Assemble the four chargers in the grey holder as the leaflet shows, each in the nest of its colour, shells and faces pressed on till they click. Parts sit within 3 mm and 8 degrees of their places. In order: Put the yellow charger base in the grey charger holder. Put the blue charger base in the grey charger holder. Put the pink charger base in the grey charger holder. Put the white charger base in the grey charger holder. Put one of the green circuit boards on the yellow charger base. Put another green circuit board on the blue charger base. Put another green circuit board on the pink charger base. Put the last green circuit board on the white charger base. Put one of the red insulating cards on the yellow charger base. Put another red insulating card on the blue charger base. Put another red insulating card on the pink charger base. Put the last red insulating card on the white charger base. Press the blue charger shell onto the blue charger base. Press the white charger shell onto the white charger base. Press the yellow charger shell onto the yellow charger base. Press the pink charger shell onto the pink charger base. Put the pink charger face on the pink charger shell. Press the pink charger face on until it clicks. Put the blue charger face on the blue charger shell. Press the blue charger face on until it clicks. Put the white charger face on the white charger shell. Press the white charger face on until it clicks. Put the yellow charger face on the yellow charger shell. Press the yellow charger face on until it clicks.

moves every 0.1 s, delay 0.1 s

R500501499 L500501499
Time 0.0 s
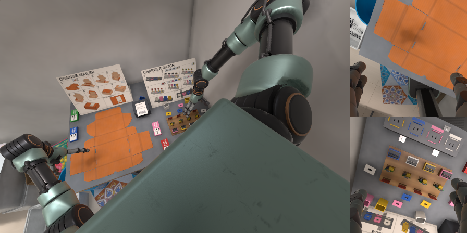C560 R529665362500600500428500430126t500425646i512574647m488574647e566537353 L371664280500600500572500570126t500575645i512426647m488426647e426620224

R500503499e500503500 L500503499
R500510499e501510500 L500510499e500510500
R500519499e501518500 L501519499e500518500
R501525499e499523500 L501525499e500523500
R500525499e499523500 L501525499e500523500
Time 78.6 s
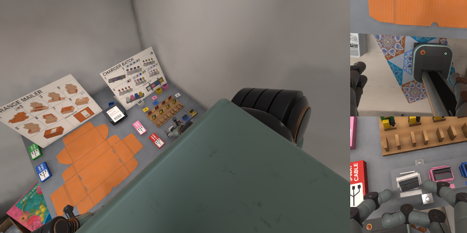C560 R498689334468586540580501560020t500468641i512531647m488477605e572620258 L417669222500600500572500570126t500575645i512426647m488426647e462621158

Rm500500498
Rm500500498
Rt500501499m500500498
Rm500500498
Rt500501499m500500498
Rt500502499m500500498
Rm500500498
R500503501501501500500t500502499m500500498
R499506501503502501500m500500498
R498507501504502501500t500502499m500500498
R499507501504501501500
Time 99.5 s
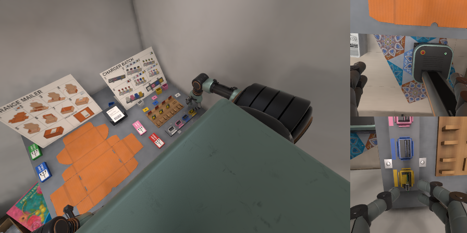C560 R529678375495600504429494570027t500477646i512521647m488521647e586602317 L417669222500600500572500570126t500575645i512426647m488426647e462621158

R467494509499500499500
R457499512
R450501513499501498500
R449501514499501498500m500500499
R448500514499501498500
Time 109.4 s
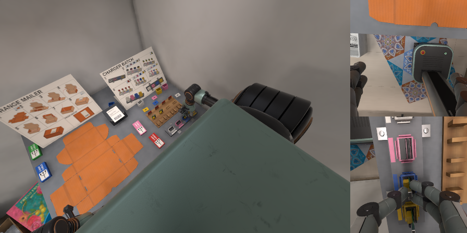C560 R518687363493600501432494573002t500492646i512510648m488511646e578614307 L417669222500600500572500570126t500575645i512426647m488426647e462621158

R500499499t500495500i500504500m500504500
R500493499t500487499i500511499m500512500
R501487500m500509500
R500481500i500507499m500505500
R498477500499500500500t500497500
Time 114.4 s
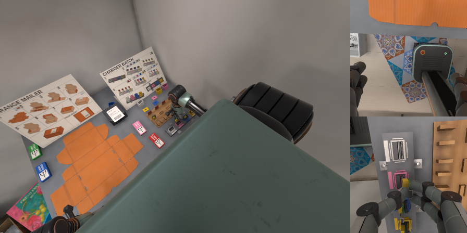C560 R503681353500600500431500572000t500492645i512510646m488508647e561624299 L417669222500600500572500570126t500575645i512426647m488426647e462621158

hold
hold
hold
hold
R500500499
R500499499
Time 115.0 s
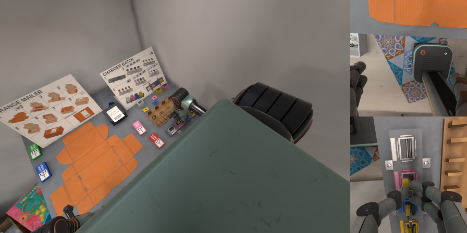C560 R505684351500600500431500572000t500492645i512510646m488508647e564624298 L417669222500600500572500570126t500575645i512426647m488426647e462621158

R501499500500500501500
R502500500502498504500
R503500499504496508500
R504500499505495510500
R504501499504495510500
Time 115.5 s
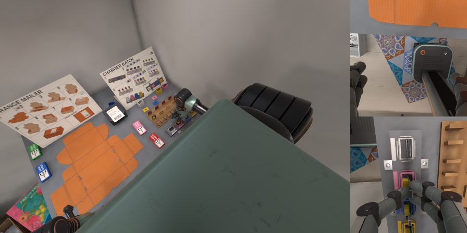C560 R506683351493600503428492569000t500492645i512510646m488508647e569622298 L417669222500600500572500570126t500575645i512426647m488426647e462621158

R502501499503496507500
hold
hold
hold
R500502500
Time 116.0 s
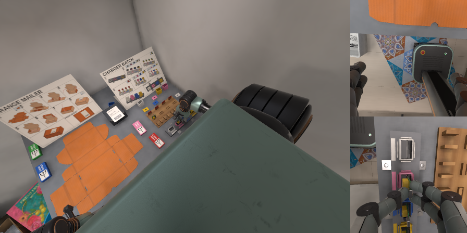C560 R506683351484599506426484566000t500492645i512510646m488508647e577618298 L417669222500600500572500570126t500575645i512426647m488426647e462621158

R500504500t500508497m500491496
R500505500501500501500
R500506500
R501507499
R500507499
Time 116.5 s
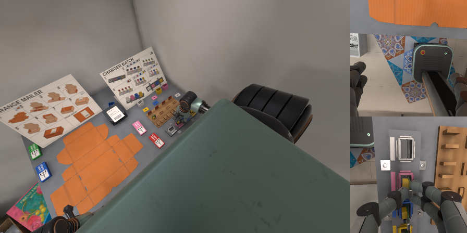C560 R506685351484598507427483566000t500492646i512510646m488508647e576619297 L417669222500600500572500570126t500575645i512426647m488426647e462621158

R500507500
R500506500
R500504500
hold
R500501500
hold
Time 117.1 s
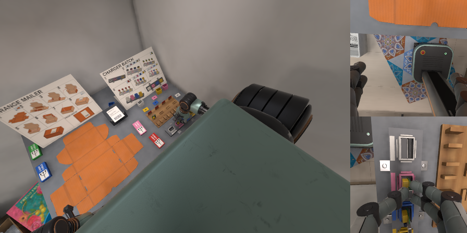C560 R506687351484598507426483566000t500492646i512510646m488508647e575619296 L417669222500600500572500570126t500575645i512426647m488426647e462621158

hold
hold
hold
hold
R500500499t500504498i500497499m500495498
Rt500499500i500499500m500499500
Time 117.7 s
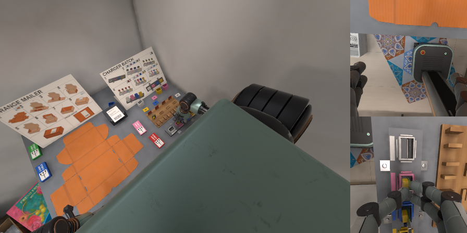C560 R506687351484598507426483566000t500492646i512510646m488508647e575619296 L417669222500600500572500570126t500575645i512426647m488426647e462621158

Rt500498500i500502500m500502500
R500500500t500498500i500503500m500503500
Rt500497500i500504500m500504500
R500499500t500491500i500508500m500508500
R500494500t500488500i500510500m500511500
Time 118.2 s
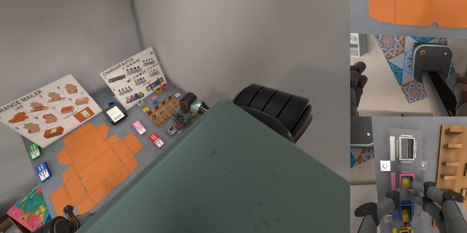C560 R506686351484598507427483566006t500489646i512513646m488511647e576619296 L417669222500600500572500570126t500575645i512426647m488426647e462621158

R500487500i500507500
R500480499
R499478500
R491480502499500499500
R480487506499500498500
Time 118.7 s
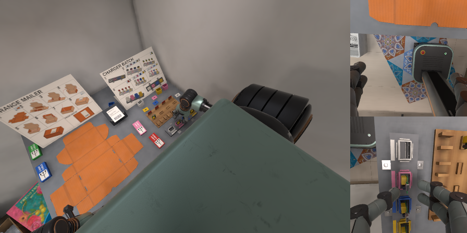C560 R506679351484598507426483566027t500477646i512521647m488522647e579617299 L417669222500600500572500570126t500575645i512426647m488426647e462621158

R466494510499501497500
R455499513498503495500
R449500514497503494500
R447500515497503494500
R449501515498502494500
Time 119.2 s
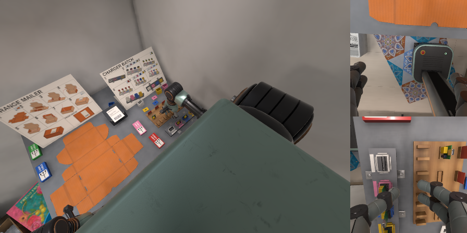C560 R488675356490599504428490568027t500477646i512522647m488522647e551627300 L417669222500600500572500570126t500575645i512426647m488426647e462621158

R450502514498502495500
R453508512498502496500
R459515511499502496500
R474523507
R489524503
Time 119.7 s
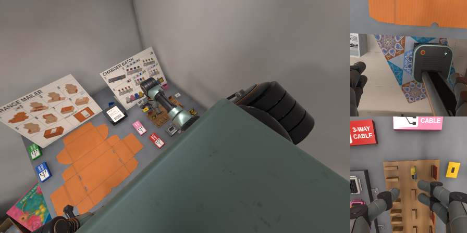C560 R464678363499600500430500571027t500477646i512522647m488522647e519623306 L417669222500600500572500570126t500575645i512426647m488426647e462621158

R500517500
R502507499
hold
hold
R500510500500501500500t500506499i500496500m500495499
